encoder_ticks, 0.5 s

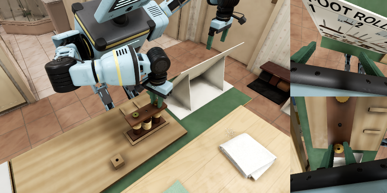R joints 141 26 -96 92 -73 91 -37, 531 -107 160, 0 0 -100, -98 -20 0, 24. L joints 3 131 41 99 125 -89 33, 483 343 252, 0 0 -100, 0 -100 0, 110. Torso joints 323. Base. Camera 900 -457 702, -56 44 -71, 64 77 -2
3654,2345,950,3090,1214,3089,1626,24,2088,3540,2516,3173,3474,1039,2422,110,323,0,0,2048

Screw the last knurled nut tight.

3698,2337,886,3085,1260,3048,2304,0,2087,3540,2516,3172,3474,1039,2422,110,324,0,0,2048
